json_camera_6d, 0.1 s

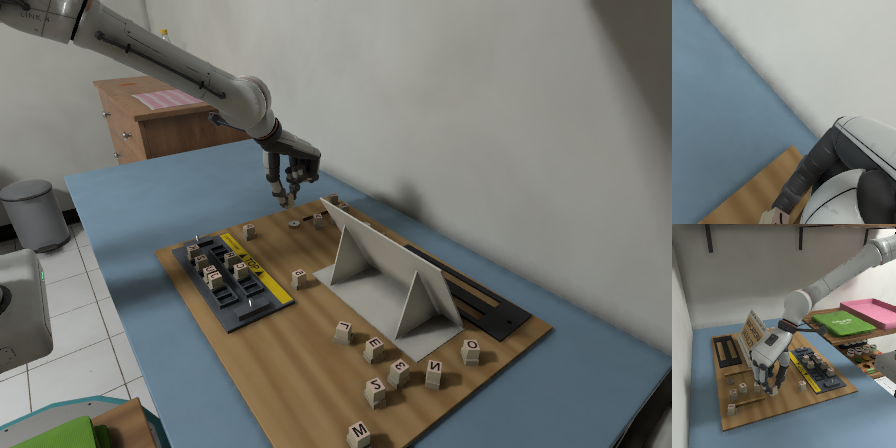R -118 -72 1000, 0 87 50, 56 -41 72, 5, tips 21 46 176, 23 83 178, 9 62 98, -14 57 88, -30 57 79. Base. Camera 511, 0 -87 -49
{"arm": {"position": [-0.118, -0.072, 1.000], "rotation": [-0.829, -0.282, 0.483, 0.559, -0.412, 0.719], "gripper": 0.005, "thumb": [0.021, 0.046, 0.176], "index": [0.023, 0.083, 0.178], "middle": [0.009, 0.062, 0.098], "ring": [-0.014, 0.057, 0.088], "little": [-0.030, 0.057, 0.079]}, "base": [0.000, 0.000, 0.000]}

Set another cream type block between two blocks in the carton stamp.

{"arm": {"position": [-0.126, -0.080, 0.982], "rotation": [-0.713, -0.351, 0.606, 0.701, -0.354, 0.619], "gripper": 0.000, "thumb": [0.022, 0.057, 0.173], "index": [0.025, 0.071, 0.174], "middle": [0.009, 0.062, 0.094], "ring": [-0.014, 0.058, 0.084], "little": [-0.030, 0.058, 0.076]}, "base": [0.000, 0.000, 0.000]}
